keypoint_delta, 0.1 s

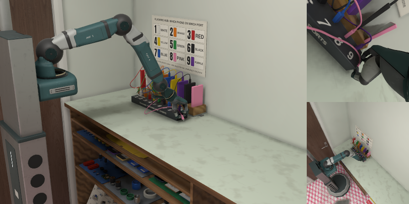R 146 714 1860, 19 97 -16, 79 -5 62, 2, tips 19 34 107, 19 58 107, 6 45 63. Base. Camera 732, 0 32 95, 100 1 0

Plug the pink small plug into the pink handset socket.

R502482497503499503496499498t501508497i501492495m500500501 B500500500
